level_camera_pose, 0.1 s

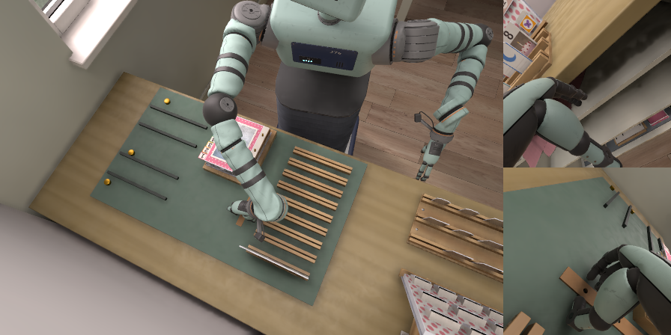R -138 1061 264, -3 100 -6, -90 0 43, 16, tips 14 19 91, 14 59 92, 5 36 62. L 455 1112 439, 0 100 1, 27 -1 96, 81, tips 13 10 103, 18 -89 104, 3 -90 105. Base. Camera 1832, -10 92 37, 99 10 0
R466765316497600494410500543016t500500500i500500500m500500500 L614778360500600501527499596081t500500500i500500500m500500500 B500500500

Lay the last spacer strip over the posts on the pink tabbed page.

R466763317498600494410500543016
